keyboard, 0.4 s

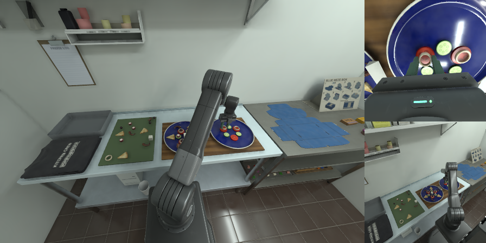R 326 663 671, 0 100 0, 99 0 13, 34. Base. Head -7 42. Camera 718, 0 67 74, 100 0 0

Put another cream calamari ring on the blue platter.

> f11 z13
